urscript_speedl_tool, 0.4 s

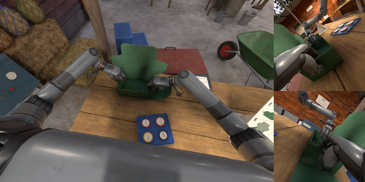R 91 592 370, -44 90 0, -86 -43 28, 0, tips 16 37 106, 24 53 110, 6 45 63, -14 43 56. L -112 578 427, 30 95 -6, -94 30 18, 5, tips 18 -36 123, 24 -57 124, 6 -58 123, -14 -43 56. Base. Head 9 59. Camera 635, 0 86 52, 100 0 0

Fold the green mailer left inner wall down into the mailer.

speedl(in_tool([0.000, 0.000, 0.000, 0.00, 0.00, 0.00]), a=5) # right
rq_move(255) # right
set_thumb([0.000, 0.000, 0.000]) # right
set_index([0.000, 0.000, 0.000]) # right
set_middle([0.000, 0.000, 0.000]) # right
set_ring([0.000, 0.000, 0.000]) # right
speedl(in_tool([-0.001, 0.011, 0.027, 0.22, 0.01, -0.01]), a=5) # left
rq_move(254) # left
set_thumb([0.000, 0.012, 0.006]) # left
set_index([0.000, -0.007, 0.004]) # left
set_middle([0.000, -0.004, 0.002]) # left
set_ring([0.000, 0.000, 0.000]) # left
set_base([0.000, 0.000, 0.003])
set_head([0.00, 0.00])
